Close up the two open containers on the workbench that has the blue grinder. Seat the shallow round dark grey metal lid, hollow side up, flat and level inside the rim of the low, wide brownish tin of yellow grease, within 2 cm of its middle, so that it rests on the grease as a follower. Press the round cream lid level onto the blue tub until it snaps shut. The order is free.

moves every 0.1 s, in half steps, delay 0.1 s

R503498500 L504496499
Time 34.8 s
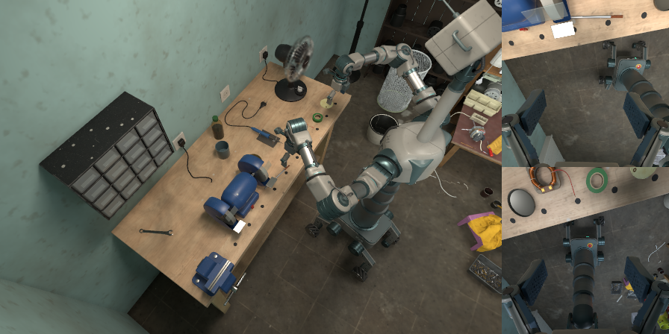C559 R594798530500600500573500569096e668758558 L532788433500600500573500568096e561749360

R505506509500502500500
R508520522500504500500
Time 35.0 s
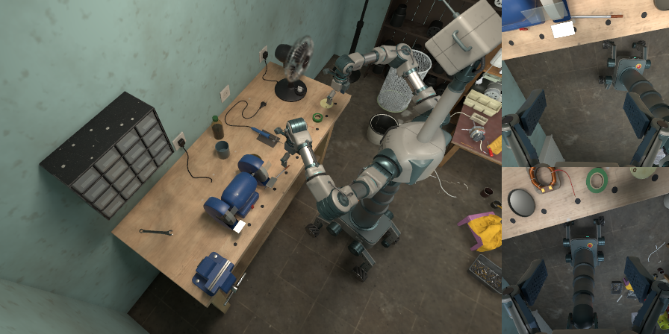C559 R594798530500600500573500569096e668758558 L532788433500600500573500568096e561749360

R510540541500508500500
R511556558500512500500
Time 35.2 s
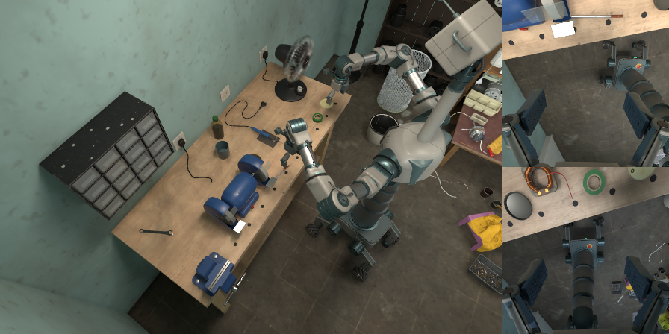C559 R595801533500600500574500567096e669759559 L532788432500600500573500568096e561749360

R513568570500516500500
R515572576501516502500
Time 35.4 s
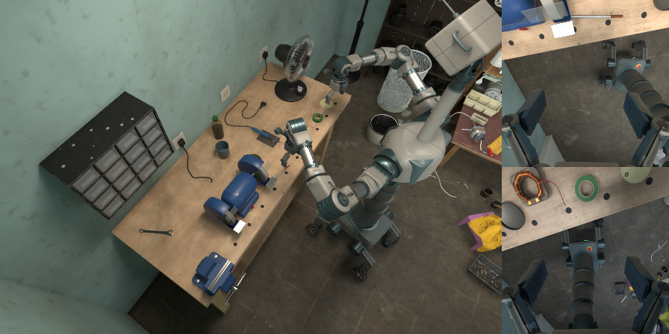C559 R595806538500600500577500564096e671763562 L532788433500600500573500568096e561749360

R513574577501516502500
R513574577500516500500
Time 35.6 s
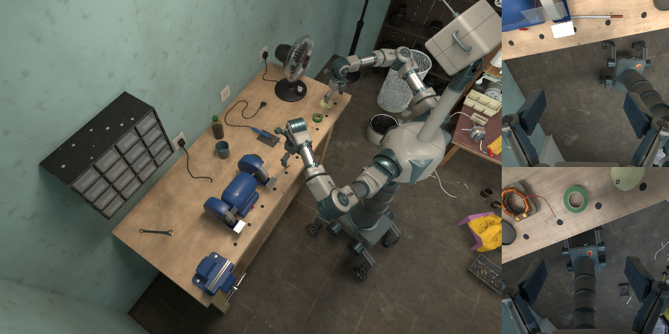C559 R597816548500600500581500558096e675768565 L532788433500600500573500568096e561749360

R514574574500516500500
R514572574501516502500e514532511
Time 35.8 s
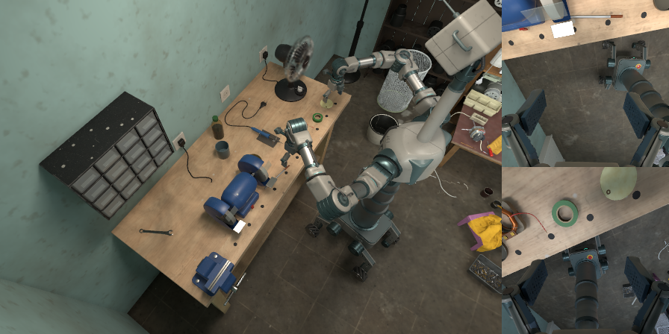C559 R598825557500600499585500553096e677773567 L532788433500600500573500568096e561749360

R512572575503516500500
R512572575503516500500
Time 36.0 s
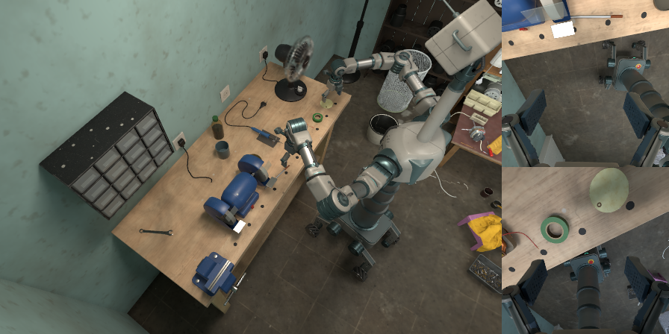C559 R599833565500600499588500548096e679776568 L532788433500600500573500568096e561749360

R512572572501516502500 L503498500
R513568570501516502500
